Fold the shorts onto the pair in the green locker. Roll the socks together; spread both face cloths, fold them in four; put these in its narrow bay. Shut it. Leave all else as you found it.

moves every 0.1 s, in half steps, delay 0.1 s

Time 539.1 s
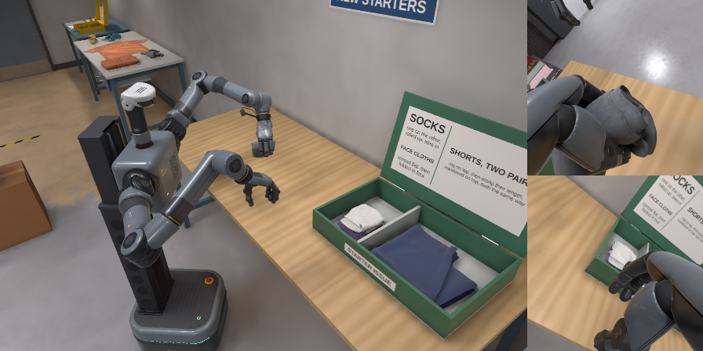C535 R487697497500600500587500549051t517513624i527580624m506581625r484581621e402692439 L489710596500600500490500600025t517473623i525432624m506432624r486437621e420655674

B500500488
B500500487
B500500485
B500500484
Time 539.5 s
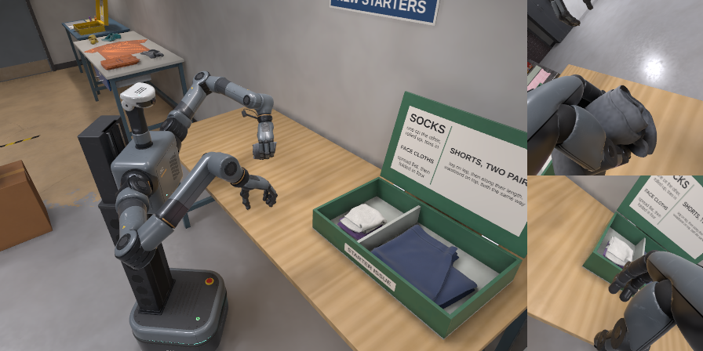C535 R484697492500600500589500546051t517513624i527580624m506581625r484581621e397692438 L490710591500600500494500600025t517473623i525432624m506432624r486437621e424655671

B500500483
B500500483
B500500483
B500500484
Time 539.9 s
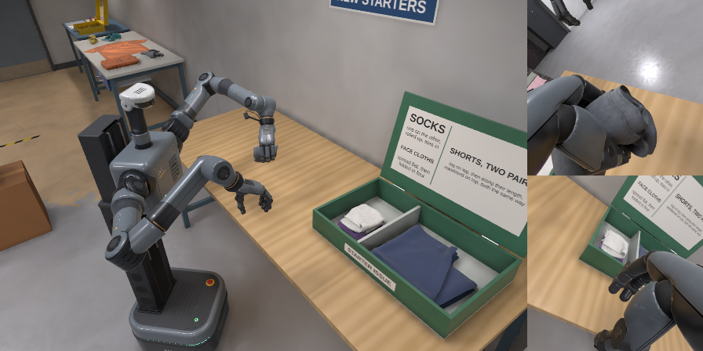C535 R481697486500600500591500541051t517513624i527580624m506581625r484581621e390692436 L492710584500600500499500600025t517473623i525432624m506432624r486437621e429655668

B500500485
B500500486
B500500487
B500500490
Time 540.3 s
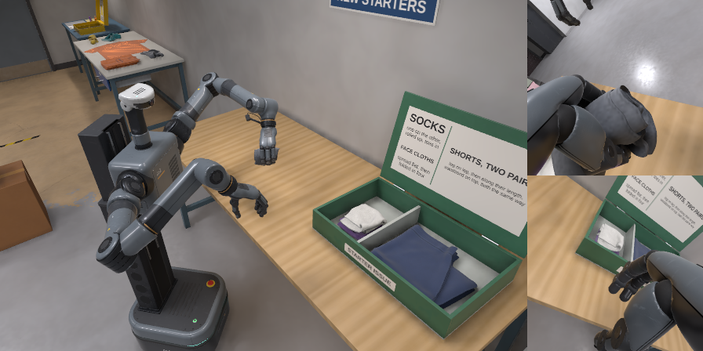C535 R477697481500600500593500537051t517513624i527580624m506581625r484581621e385692435 L492710579500600500503500600025t517473623i525432624m506432624r486437621e434655665

B500500492
B500500495
hold
B500500499
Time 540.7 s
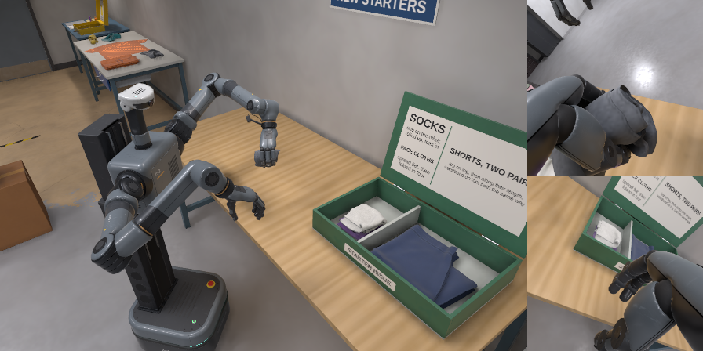C535 R476697479500600500593500536051t517513624i527580624m506581625r484581621e382692435 L492710576500600500505500600025t517473623i525432624m506432624r486437621e435655664

B500500498
B500500495
B500500492
B500500489
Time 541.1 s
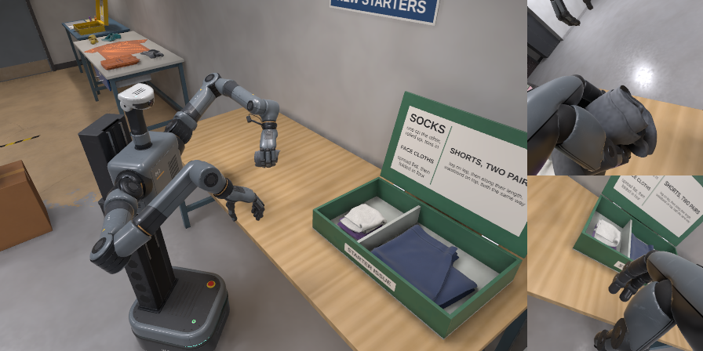C535 R475697478500600500594500534051t517513624i527580624m506581625r484581621e381692435 L493710575500600500506500600025t517473623i525432624m506432624r486437621e437655663

B500500487
B500500485
B500500484
B500500483
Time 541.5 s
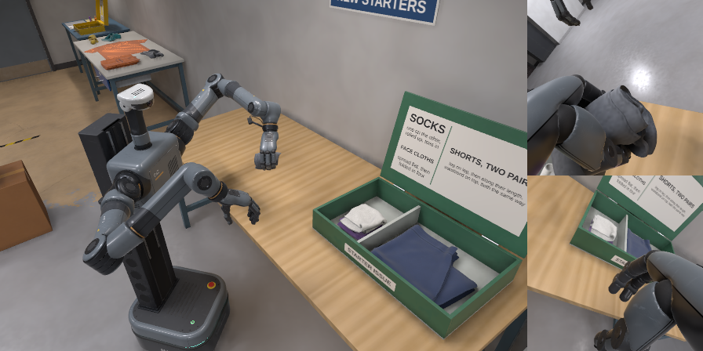C535 R471697473500600500595500530051t517513624i527580624m506581625r484581621e375692434 L493710569500600500511500599025t517473623i525432624m506432624r486437621e441655660

B500500483
B500500483
B500500483
B500500484
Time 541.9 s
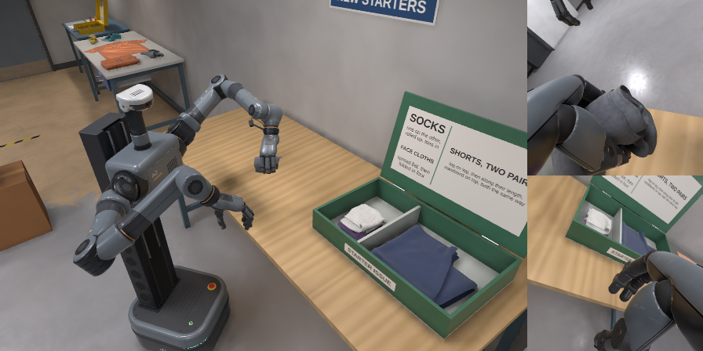C535 R466697468500600500597500526051t517513624i527580624m506581625r484581621e369692433 L493710563500600500516500599025t517473623i525432624m506432624r486437621e445655655

B500500485
B500500487
B500500488
B500500490
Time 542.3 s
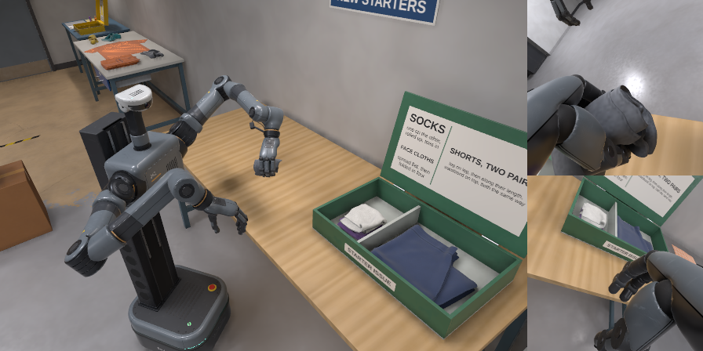C535 R462697464500600500598500522051t517513624i527580624m506581625r484581621e363692433 L493710557500600500520500598025t517473623i525432624m506432624r486437621e449655652

B500500493
B500500496
hold
B500500498
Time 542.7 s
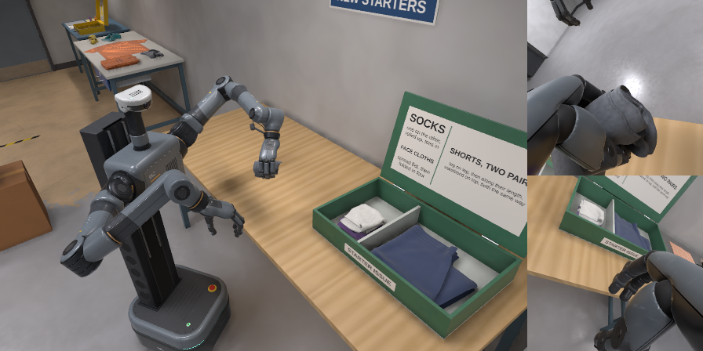C535 R460697462500600500598500520051t517513624i527580624m506581625r484581621e361692433 L493710555500600500521500598025t517473623i525432624m506432624r486437621e450655651

B500500497
B500500494
B500500491
B500500488
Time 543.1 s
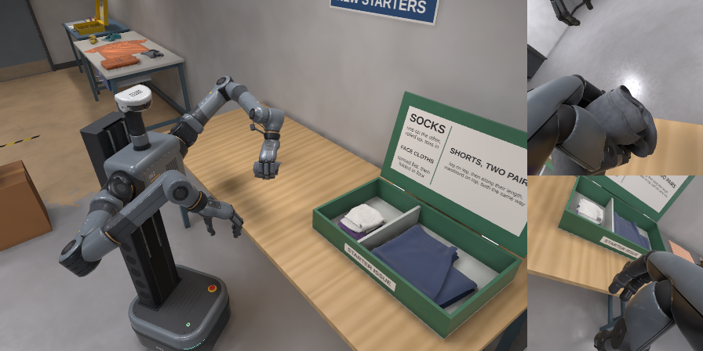C535 R459697461500600500598500519051t517513624i527580624m506581625r484581621e359692433 L492710553500600500523500597025t517473623i525432624m506432624r486437621e452655649

B500500486
B500500485
B500500484
B500500484
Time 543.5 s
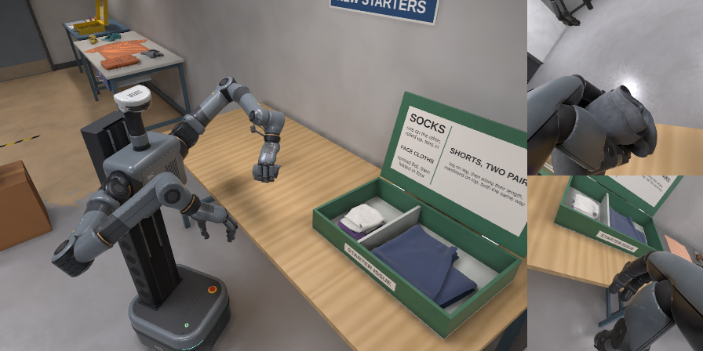C535 R454697457500600500599500514051t517513624i527580624m506581625r484581621e353692434 L492710548500600500527500596025t517473623i525432624m506432624r486437621e455655645

B500500483
B500500483
B500500483
B500500484
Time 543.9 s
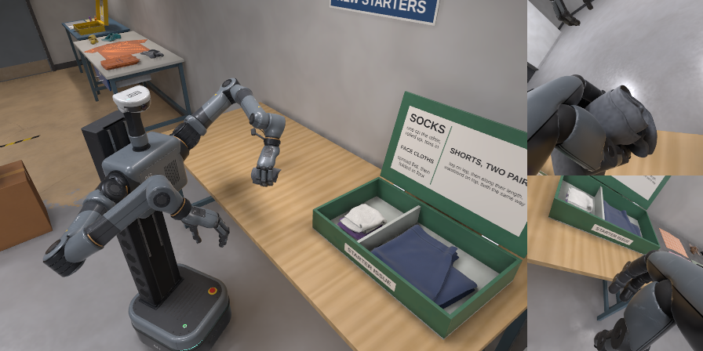C535 R449697452500600500600500509051t517513624i527580624m506581625r484581621e347692434 L491710541500600500532500595025t517473623i525432624m506432624r486437621e459655641

B500500486
B500500488
B500500490
B500500492
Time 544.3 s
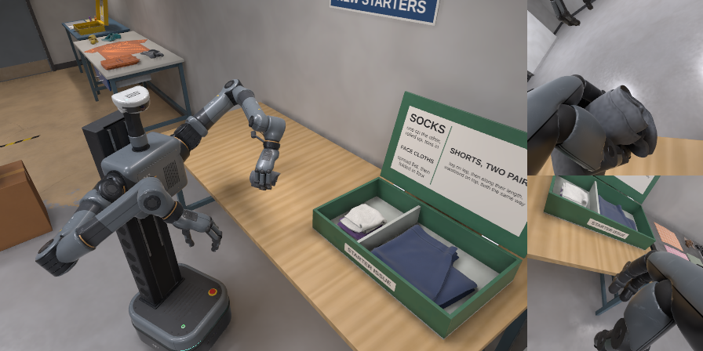C535 R444697449500600500600500506051t517513624i527580624m506581625r484581621e342692435 L490710536500600500535500594025t517473623i525432624m506432624r486437621e462655637

B500500494
hold
B500500498
B500500498
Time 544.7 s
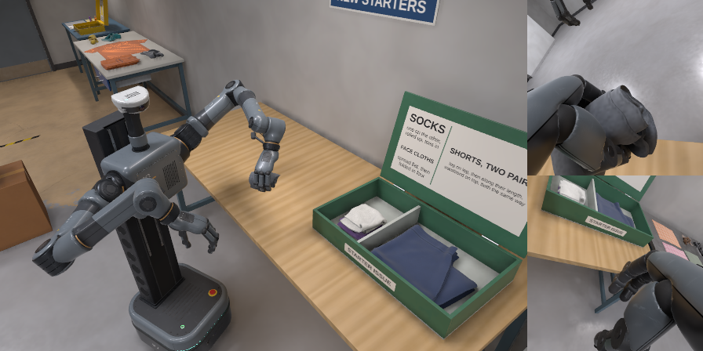C535 R443697448500600500600500504051t517513624i527580624m506581625r484581621e340692435 L489710535500600500537500593025t517473623i525432624m506432624r486437621e463655636

B500500495
B500500492
B500500489
B500500488
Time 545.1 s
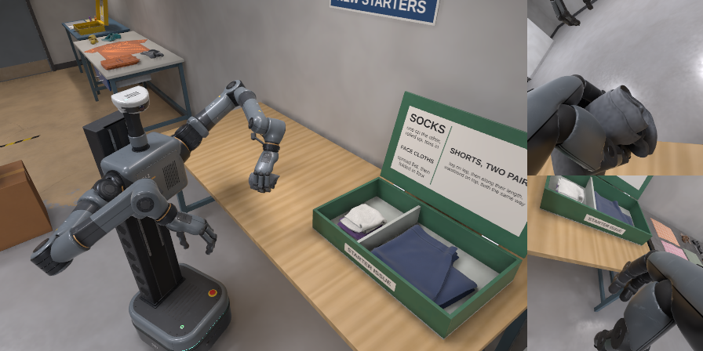C535 R440697446500600500600500502051t517513624i527580624m506581625r484581621e338692436 L489710532500600500538500592025t517473623i525432624m506432624r486437621e464655634

B500500486
B500500485
B500500483
B500500483
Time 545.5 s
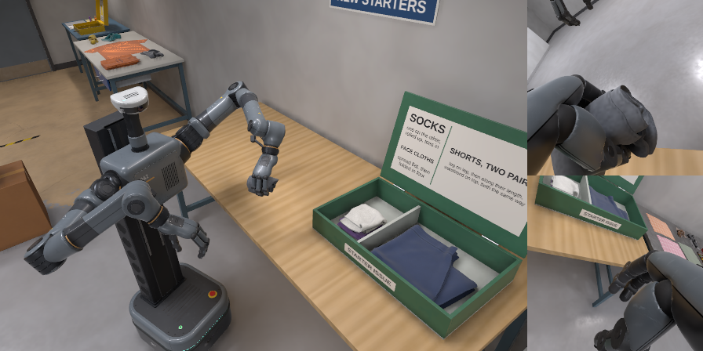C535 R435697443500600500600500498051t517513624i527580624m506581625r484581621e332692437 L487710527500600500542500591025t517473623i525432624m506432624r486437621e467655629

B500500483
B500500483
B500500484
B500500485
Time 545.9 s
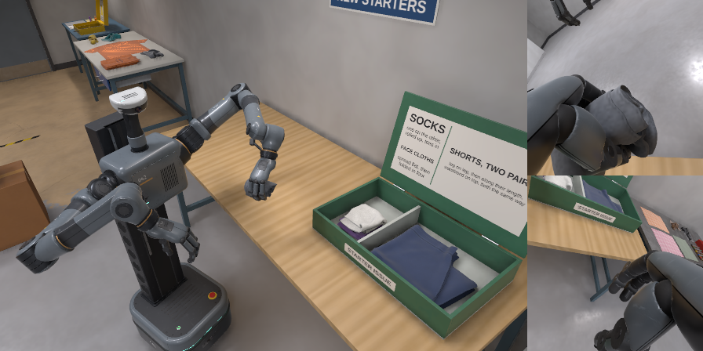C535 R429697439500600500600500493051t517513624i527580624m506581625r484581621e325692439 L485710520500600500547500588025t517473623i525432624m506432624r486437621e470655624

B500500487
B500500489
B500500491
B500500494
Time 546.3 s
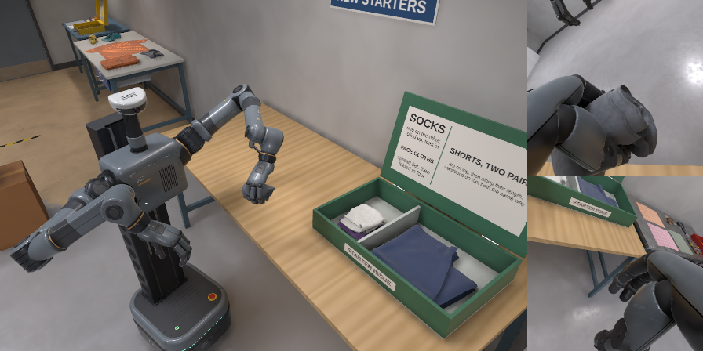C535 R424697437500600500599500489051t517513624i527580624m506581625r484581621e321692440 L483710516500600500550500587025t517473623i525432624m506432624r486437621e472655620

B500500496
B500500498
B500500494
B500500488
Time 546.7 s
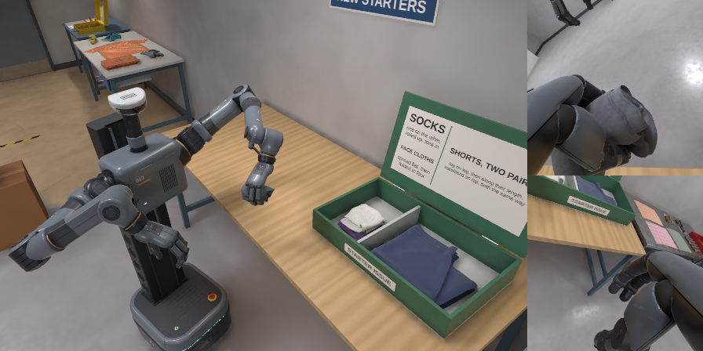C535 R423697437500600500599500488051t517513624i527580624m506581625r484581621e320692440 L483710515500600500551500586025t517473623i525432624m506432624r486437621e473655619

B500500487
B501500493
B508500499
B519500501
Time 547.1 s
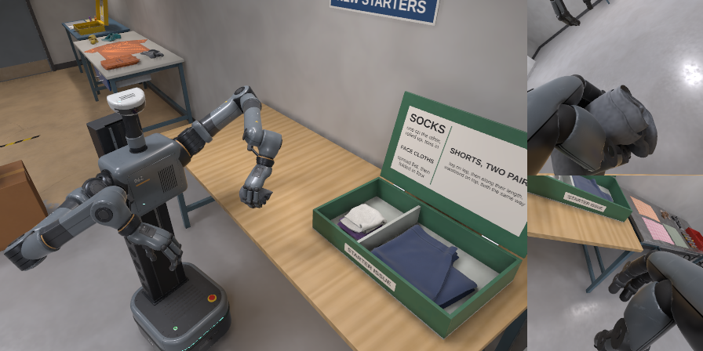C535 R420697434501600500599499486051t517513624i527580624m506581625r484581621e317692441 L482709511500600500553500585025t517473623i525432624m506432624r486437621e475655615

B532500502
B543500502
B551500501
B558500501
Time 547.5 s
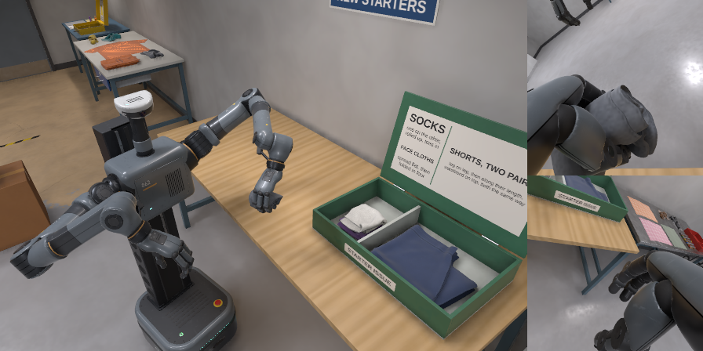C535 R433697423500600500599500486051t517513624i527580624m506581625r484581621e330692429 L495710499500600500553500585025t517473623i525432624m506432624r486437621e487655604

B563500501
B566500501
B566500501
B563500501
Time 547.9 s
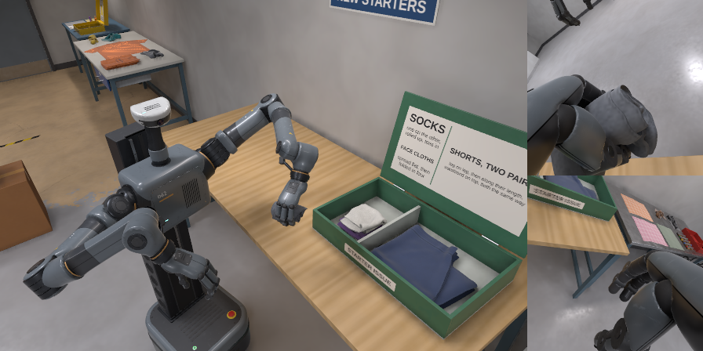C535 R454697404500600500599500486051t517513624i527580624m506581625r484581621e350692410 L515710481500600500553500585025t517473623i525432624m506432624r486437621e507655585

B557500501
B550500501
B541500501
B530500500
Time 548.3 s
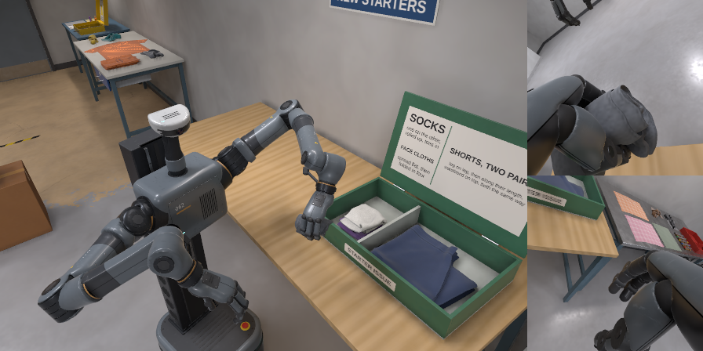C535 R470697389500600500599500486051t517513624i527580624m506581625r484581621e367692395 L532710466500600500552500585025t517473623i525432624m506432624r486437621e523655570

B518500500
hold
hold
B500500500
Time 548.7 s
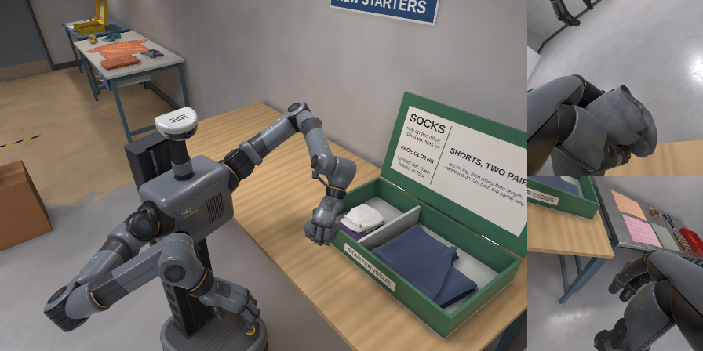C535 R473697386500600500599500487051t517513624i527580624m506581625r484581621e370692392 L535710463500600500552500585025t517473623i525432624m506432624r486437621e526655567

hold
B502500500
B503500500
B504500500
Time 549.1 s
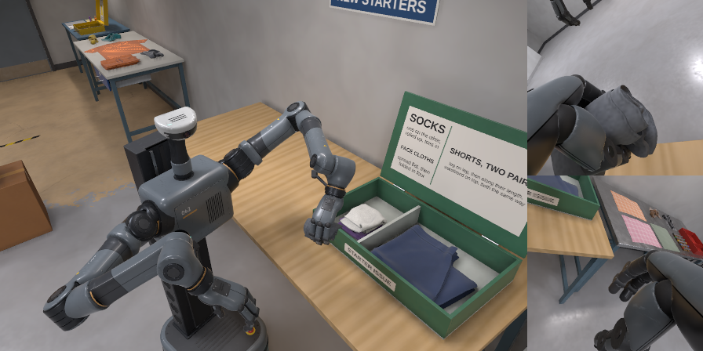C535 R474697385500600500599500486051t517513624i527580624m506581625r484581621e371692391 L535710462500600500552500585025t517473623i525432624m506432624r486437621e527655567

B504500500
B505500500
B506500500
B506500500
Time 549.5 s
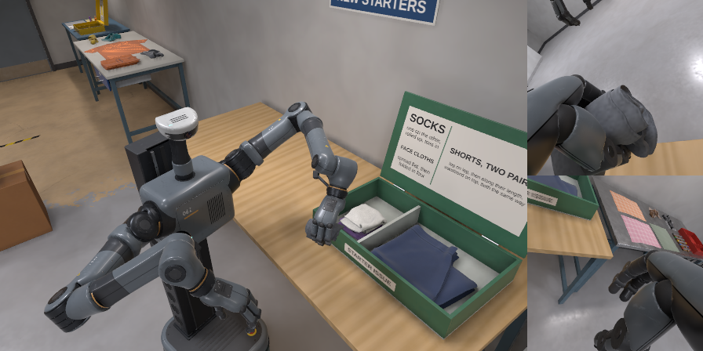C535 R475697384500600500599500486051t517513624i527580624m506581625r484581621e372692390 L537710461500600500552500585025t517473623i525432624m506432624r486437621e528655565

B506500500
B507500500
B508500500
B508500500
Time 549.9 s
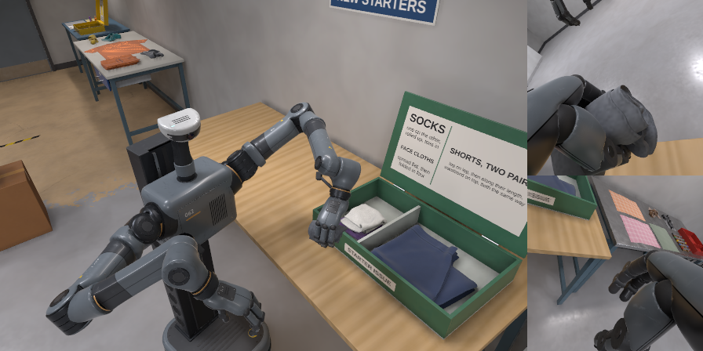C535 R478697382500600500599500486051t517513624i527580624m506581625r484581621e375692388 L539710459500600500552500585025t517473623i525432624m506432624r486437621e531655563

B508500500
B509500500
B510500500
B510500500
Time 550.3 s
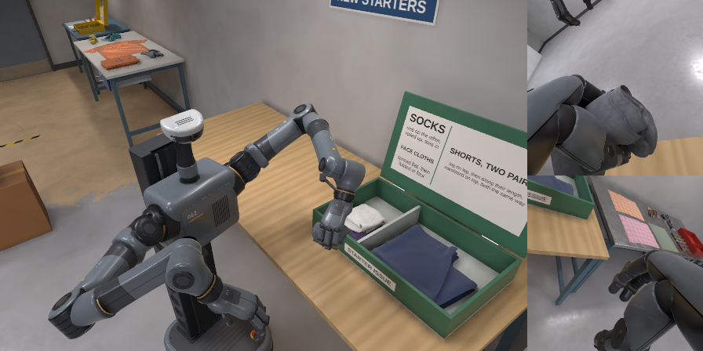C535 R480697379500600500599500486051t517513624i527580624m506581625r484581621e377692385 L542710457500600500552500585025t517473623i525432624m506432624r486437621e533655561

B510500500
B510500500
B510500500
B510500500
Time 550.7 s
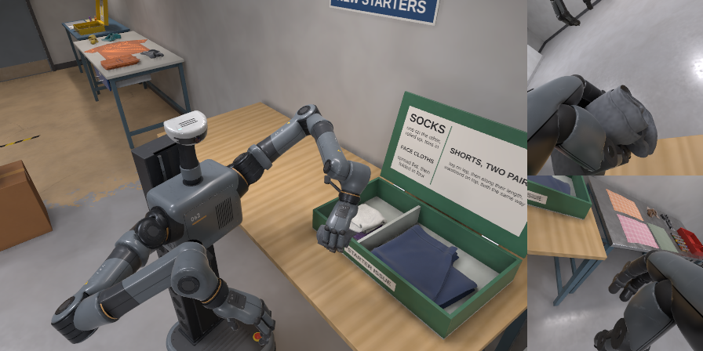C535 R484697376500600500599500486051t517513624i527580624m506581625r484581621e380692382 L545710454500600500552500585025t517473623i525432624m506432624r486437621e536655558

B511500500
B511500500
B511500500
B511500500
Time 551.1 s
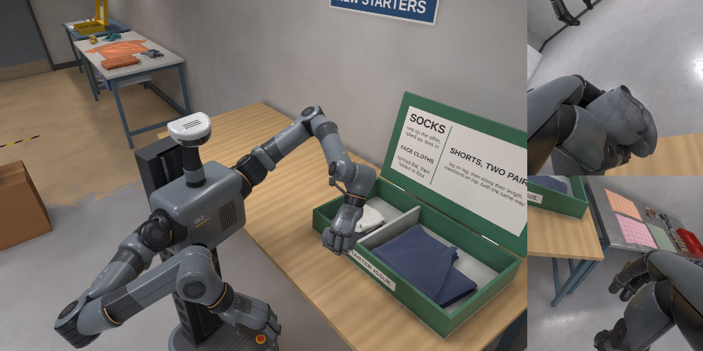C535 R487697373500600500599500486051t517513624i527580624m506581625r484581621e384692379 L548710450500600500552500585025t517473623i525432624m506432624r486437621e540655554

B511500501
B511500501
B511500500
B512500500
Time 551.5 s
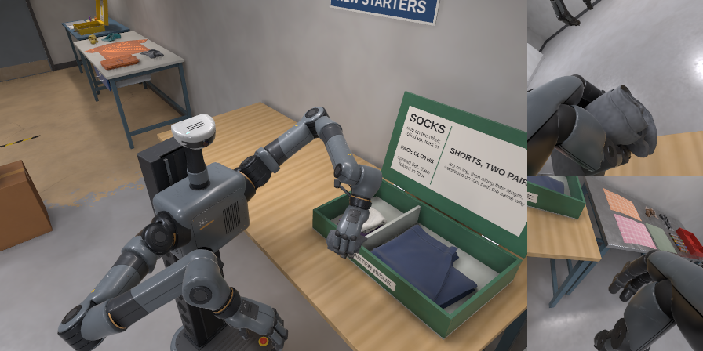C535 R491697370500600500599500487051t517513624i527580624m506581625r484581621e387692376 L552710447500600500552500585025t517473623i525432624m506432624r486437621e543655551

B511500500
B511500500
B511500500
B510500500
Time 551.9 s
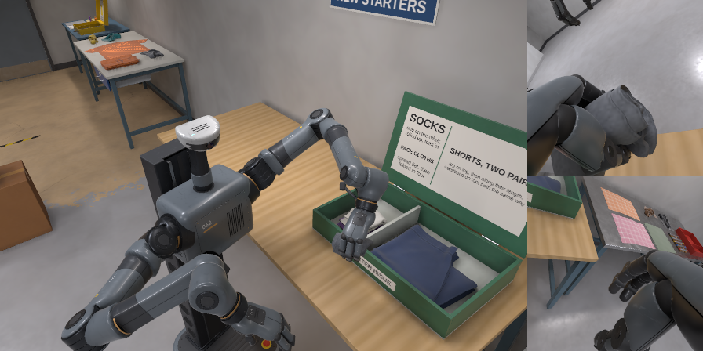C535 R494697367500600500599500487051t517513624i527580624m506581625r484581621e391692372 L555710444500600500552500585025t517473623i525432624m506432624r486437621e547655548

B510500500
B510500500
B510500500
B509500500
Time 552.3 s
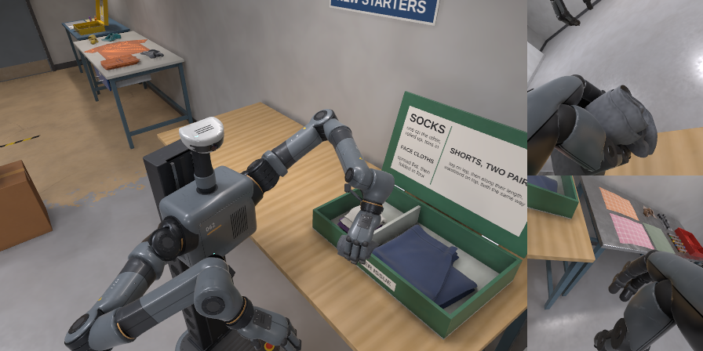C535 R497697364500600500599500487051t517513624i527580624m506581625r484581621e394692369 L558710441500600500552500585025t517473623i525432624m506432624r486437621e550655545

B508500500
B508500500
B508500500
B508500500
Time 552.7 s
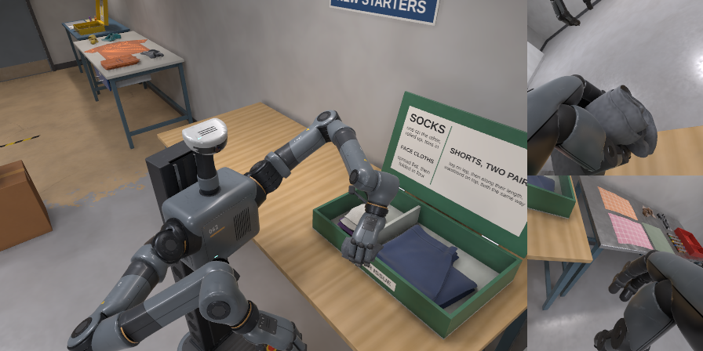C535 R500697362500600500599500487051t517513624i527580624m506581625r484581621e397692367 L561710439500600500552500585025t517473623i525432624m506432624r486437621e553655543

B507500500
B506500500
B505500500
B505500500
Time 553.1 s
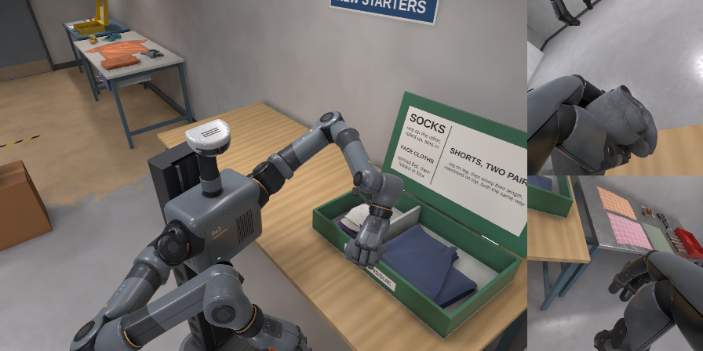C535 R502697360500600500599500487051t517513624i527580624m506581625r484581621e399692365 L563710437500600500552500585025t517473623i525432624m506432624r486437621e554655541

B505500500
B504500500
B503500500
B503500500
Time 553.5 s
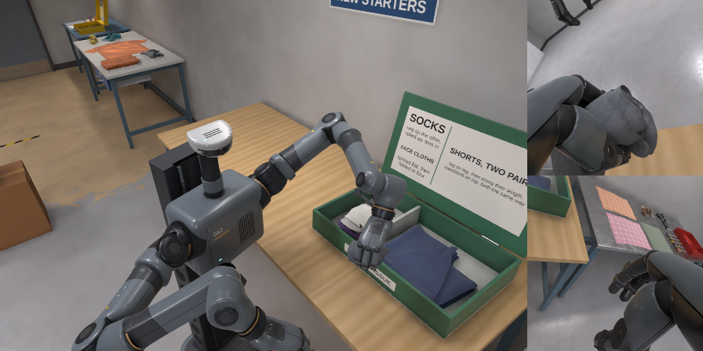C535 R503697358500600500599500487051t517513624i527580624m506581625r484581621e400692364 L564710436500600500552500585025t517473623i525432624m506432624r486437621e556655540

hold
B501500500
hold
B501500500
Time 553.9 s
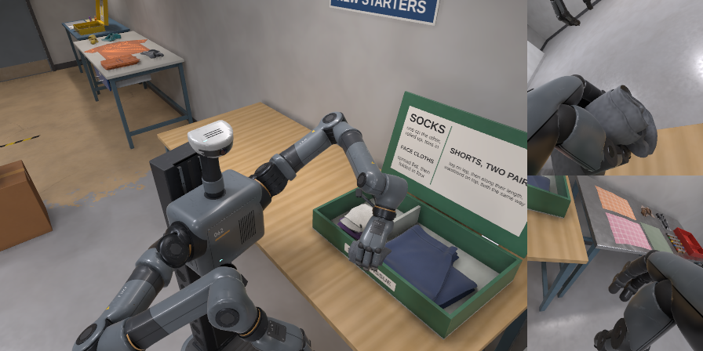C535 R504697358500600500599500487051t517513624i527580624m506581625r484581621e400692364 L565710435500600500552500585025t517473623i525432624m506432624r486437621e556655539

B502500500
B503500501
B504500501
B506500500
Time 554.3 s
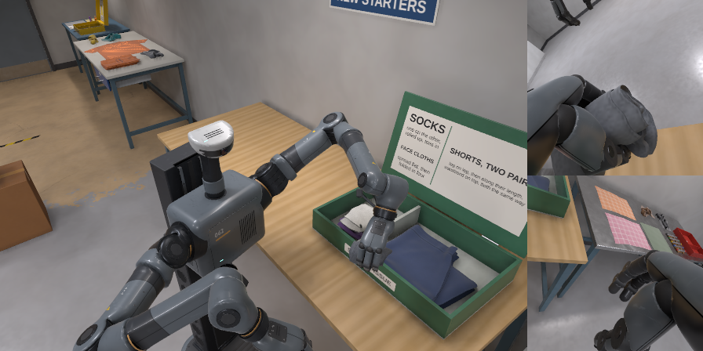C535 R505697357500600500599500487051t517513624i527580624m506581625r484581621e401692363 L566710435500600500552500585025t517473623i525432624m506432624r486437621e557655539

B507500500
B508500500
B509500500
B510500500
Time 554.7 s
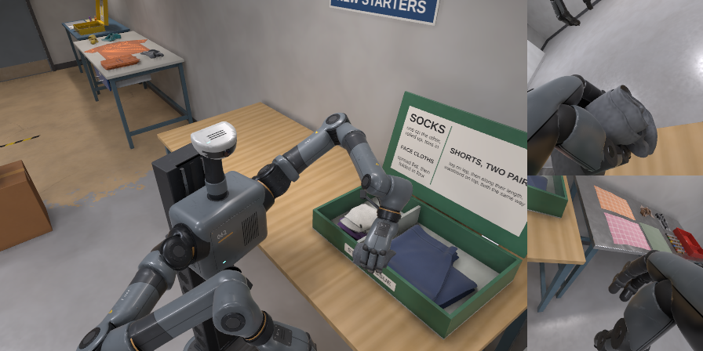C535 R507697355500600500599500487051t517513624i527580624m506581625r484581621e404692360 L568710432500600500552500585025t517473623i525432624m506432624r486437621e559655536

B510500500
B511500500
B511500500
B510500500
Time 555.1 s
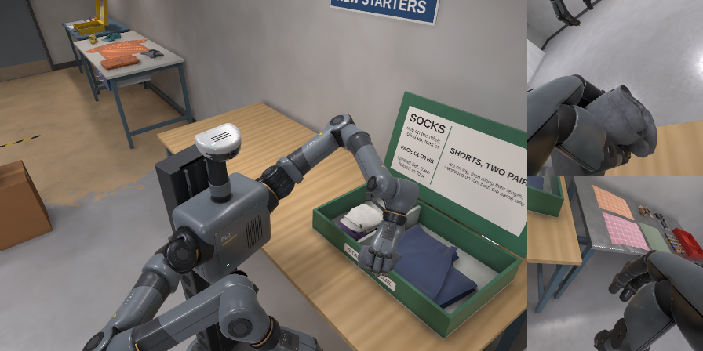C535 R510697352500600500599500487051t517513624i527580624m506581625r484581621e407692357 L571710429500600500552500585025t517473623i525432624m506432624r486437621e563655533

B509500500
B509500500
B508500500
B506500500
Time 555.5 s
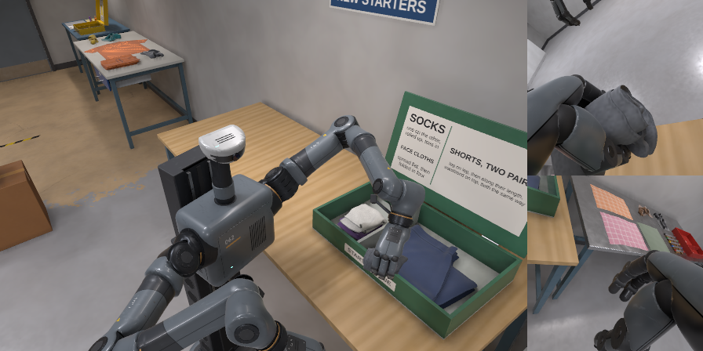C535 R513697349500600500599500487051t517513624i527580624m506581625r484581621e410692355 L574710427500600500552500585025t517473623i525432624m506432624r486437621e566655531

B505500500
B504500500
hold
hold
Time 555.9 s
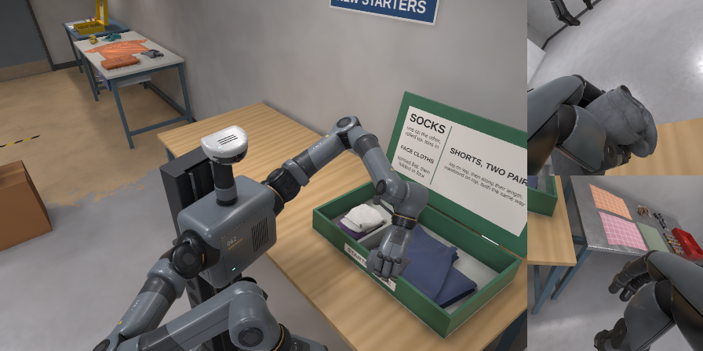C535 R515697348500600500599500487051t517513624i527580624m506581625r484581621e411692354 L576710426500600500552500585025t517473623i525432624m506432624r486437621e567655530

B501500500
B503500500
B505500500
B506500500
